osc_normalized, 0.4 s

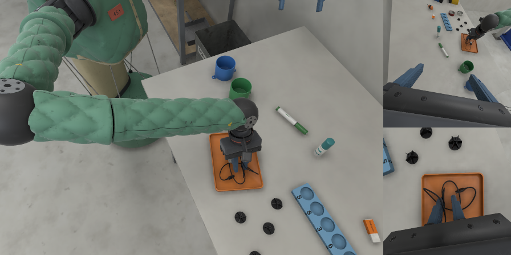R 826 -346 27, 26 -26 -93, -71 -70 0, 20. L 784 134 271, 31 -66 -68, -89 -46 4, 110. Camera 830 -667 793, -23 43 -87, 88 48 0

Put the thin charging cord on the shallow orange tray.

[-0.014, 0.008, 0.082, 0.000, 0.000, 0.000, 0.63, 0.000, 0.000, 0.000, 0.000, 0.000, 0.000, -1.00]
